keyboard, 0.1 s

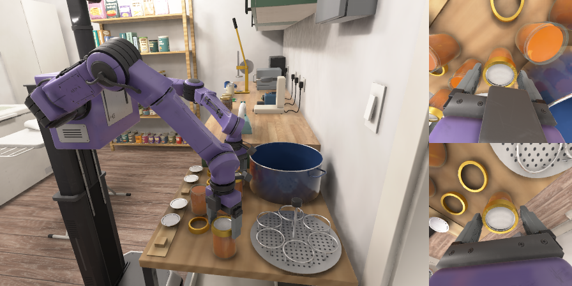R 4 489 588, -1 100 0, 72 0 -70, 82. L 55 487 878, 0 100 0, 83 0 56, 82. Base. Camera 586, -2 36 93, 100 5 0

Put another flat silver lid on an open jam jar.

R> a3 r13 w3 q2 L> a2 r10 w1
